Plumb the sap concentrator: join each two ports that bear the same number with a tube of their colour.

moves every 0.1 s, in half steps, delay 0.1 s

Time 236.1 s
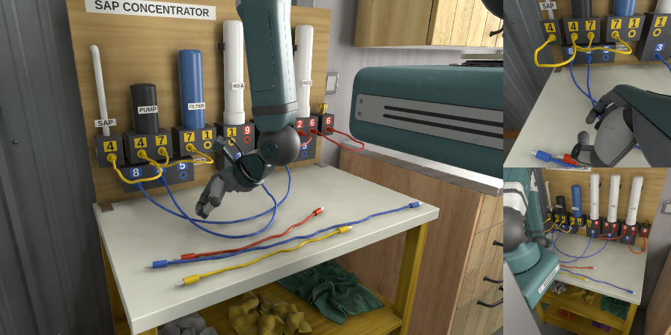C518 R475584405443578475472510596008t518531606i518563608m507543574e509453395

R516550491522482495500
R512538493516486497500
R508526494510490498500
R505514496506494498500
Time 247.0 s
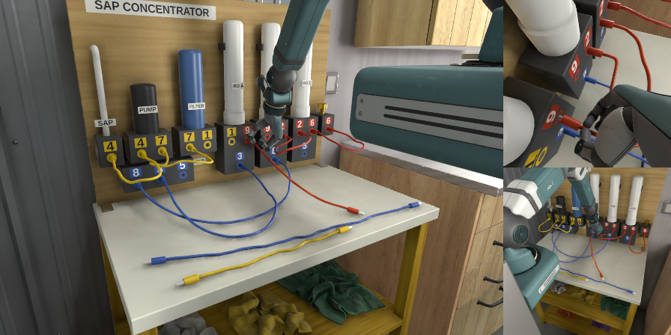C518 R502565495428568514568564536000t516537607i519553609m507543574e545444423

R487496521t502502499i501497498
R485496526t503506497i502493496m500500498
R484494529t503509495i502489494m500500497
R480492535t503510495i502488494
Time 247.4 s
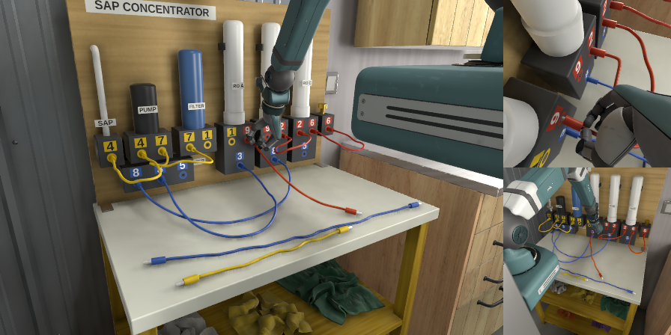C518 R501565497429569514568564536000t517538606i521553608m507543572e544446424

R477490538m500500497
Rm500500497
Rm500500497
R486500519m500500497
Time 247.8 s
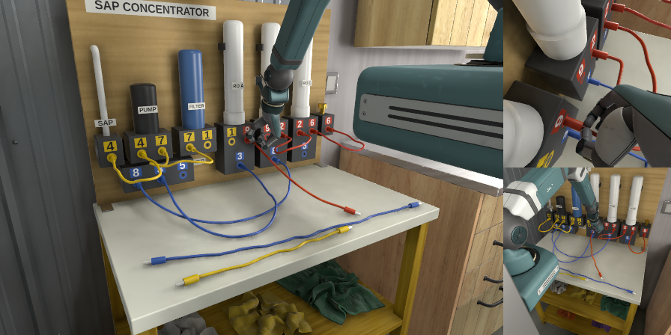C518 R501565497429569514568564536000t516538606i519553608m507543568e544447424

R492502508m500500497
R496502500m500500497
R498502496m500500497
R498502496m500500497
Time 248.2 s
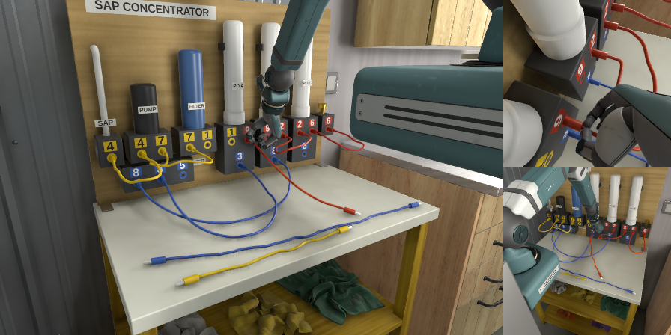C518 R501565497428568515568564537000t516537606i519553608m507544565e545445424

Rm500501498
hold
Rm500501499
R499500498
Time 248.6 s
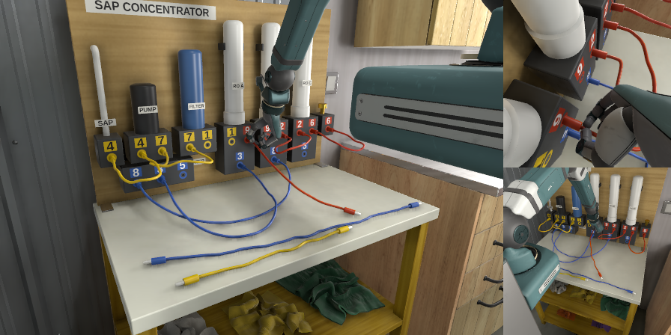C518 R501565497428568515568564537000t516537606i519553608m507544563e545445424

Rt502506496i501494495m500500502
R502498499t502499499i500503498m500499507
R506494498t502494500i499510499
R512488497t502493501i499510500
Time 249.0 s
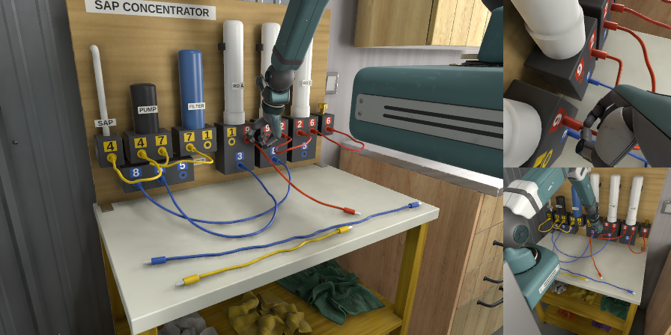C518 R502565497428568515568563537000t517536606i519556607m507544568e545444423

R524474490502500499500t500494501i499508501m499500502
R536462478504498498500i500503500m499500505
R550456459509490496500t500499500
R560458442512482493500m500500502
